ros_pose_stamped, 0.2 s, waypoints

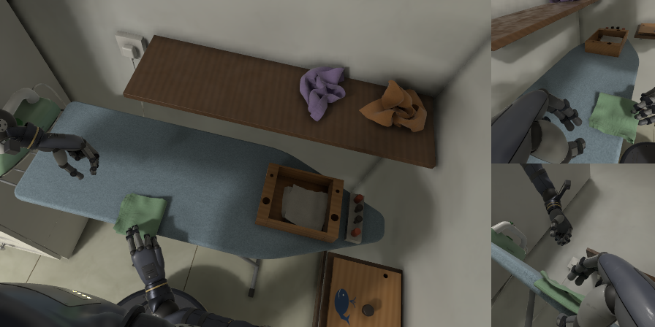R 311 42 885, 71 52 -47, 38 27 88, 52, tips 15 14 124, 24 80 125, 7 80 125, -10 40 66, -22 39 59. L 424 202 1009, -35 -36 -86, -71 70 0, 17, tips 15 -31 124, 24 -63 126, 6 -63 125, -10 -40 66, -21 -39 60. Base. Camera 120 -253 1833, 47 5 -88, 22 -97 7
right_pose: {position: {x: 0.3106, y: 0.0418, z: 0.8847}, orientation: {x: 0.391, y: 0.763, z: 0.459, w: 0.233}}
right_gripper: {position: 0.0515}
right_thumb: {thumb_x: 0.0146, thumb_y: 0.0137, thumb_z: 0.1239}
right_index: {index_x: 0.0240, index_y: 0.0802, index_z: 0.1251}
right_middle: {middle_x: 0.0065, middle_y: 0.0802, middle_z: 0.1250}
right_ring: {ring_x: -0.0100, ring_y: 0.0400, ring_z: 0.0660}
right_little: {little_x: -0.0216, little_y: 0.0390, little_z: 0.0595}
left_pose: {position: {x: 0.4239, y: 0.2017, z: 1.0091}, orientation: {x: 0.372, y: -0.891, z: 0.102, w: 0.240}}
left_gripper: {position: 0.0171}
left_thumb: {thumb_x: 0.0149, thumb_y: -0.0308, thumb_z: 0.1243}
left_index: {index_x: 0.0237, index_y: -0.0629, index_z: 0.1256}
left_middle: {middle_x: 0.0064, middle_y: -0.0629, middle_z: 0.1255}
left_ring: {ring_x: -0.0101, ring_y: -0.0404, ring_z: 0.0658}
left_little: {little_x: -0.0212, little_y: -0.0389, little_z: 0.0596}
base: {forward: 0.0000, left: 0.0000, turn_left: 0.000}

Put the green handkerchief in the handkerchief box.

right_pose: {position: {x: 0.3229, y: 0.0493, z: 0.8856}, orientation: {x: 0.392, y: 0.763, z: 0.458, w: 0.233}}
right_gripper: {position: 0.0514}
right_thumb: {thumb_x: 0.0147, thumb_y: 0.0137, thumb_z: 0.1239}
right_index: {index_x: 0.0239, index_y: 0.0803, index_z: 0.1251}
right_ring: {ring_x: -0.0102, ring_y: 0.0403, ring_z: 0.0652}
right_little: {little_x: -0.0214, little_y: 0.0390, little_z: 0.0596}
left_gripper: {position: 0.0173}
left_thumb: {thumb_x: 0.0150, thumb_y: -0.0307, thumb_z: 0.1246}
left_index: {index_x: 0.0237, index_y: -0.0628, index_z: 0.1256}
left_ring: {ring_x: -0.0102, ring_y: -0.0405, ring_z: 0.0658}
left_little: {little_x: -0.0209, little_y: -0.0388, little_z: 0.0597}
